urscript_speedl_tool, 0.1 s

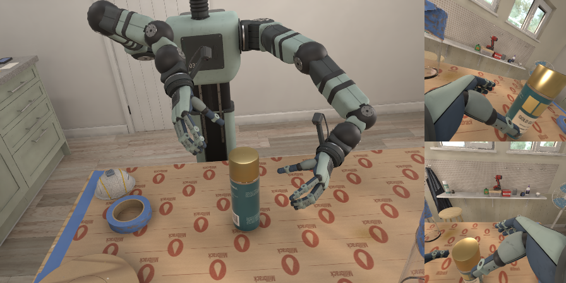R -33 330 554, 66 69 -30, -41 0 -91, 81, tips 13 -10 103, 18 89 104, 3 90 105, -11 90 102. L 127 470 538, -95 31 -9, -9 0 100, 81, tips 13 10 103, 18 -89 104, 3 -89 105, -11 -90 102. Camera 579, -5 54 84, 100 9 0

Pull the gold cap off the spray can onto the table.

speedl(in_tool([0.014, -0.023, 0.124, 0.00, 0.00, 0.00]), a=5) # right
rq_move(0) # right
set_thumb([0.000, 0.000, 0.000]) # right
set_index([0.000, 0.000, 0.000]) # right
set_middle([0.000, 0.000, 0.000]) # right
set_ring([0.000, 0.000, 0.000]) # right
speedl(in_tool([-0.019, 0.007, 0.138, -0.17, 0.01, 0.05]), a=5) # left
rq_move(0) # left
set_thumb([0.000, 0.000, 0.000]) # left
set_index([0.000, 0.000, 0.000]) # left
set_middle([0.000, 0.000, 0.000]) # left
set_ring([0.000, 0.000, 0.000]) # left
